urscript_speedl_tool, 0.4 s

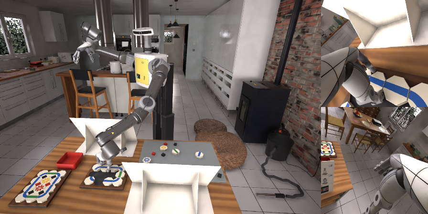R -572 165 1334, 0 100 0, -80 0 -60, 104, tips 9 -10 133, 25 112 135, 7 113 135, -11 113 131. L -333 728 839, -7 100 7, 71 10 -70, 37, tips 13 -14 134, 16 -86 135, 7 -48 70, -11 -45 62. Base. Camera 1609, 0 37 93, 100 -1 0

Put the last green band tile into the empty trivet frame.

speedl(in_tool([0.000, 0.000, 0.000, 0.00, 0.00, 0.00]), a=5) # right
rq_move(0) # right
set_thumb([0.000, 0.000, 0.000]) # right
set_index([0.000, 0.000, 0.000]) # right
set_middle([0.000, 0.000, 0.000]) # right
set_ring([0.000, 0.000, 0.000]) # right
speedl(in_tool([-0.001, 0.002, -0.018, 0.00, 0.00, 0.00]), a=5) # left
rq_move(167) # left
set_thumb([0.000, 0.000, 0.000]) # left
set_index([0.000, -0.003, 0.000]) # left
set_middle([0.000, -0.001, 0.017]) # left
set_ring([0.000, 0.002, 0.012]) # left
set_base([0.000, 0.000, 0.000])
